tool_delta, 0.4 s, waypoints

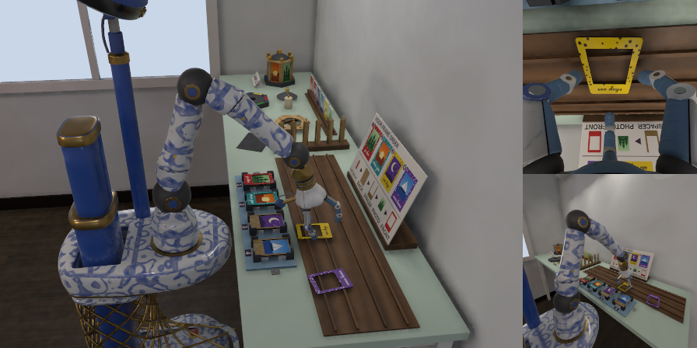R 175 852 1111, 32 95 1, 42 -16 89, 88, tips 0 -52 147, 45 26 146, -45 26 146. Base. Camera 895, 0 52 85, 100 0 0

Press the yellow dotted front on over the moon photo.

R500500506500500500478t500512500i490494500m511494500 B500500500
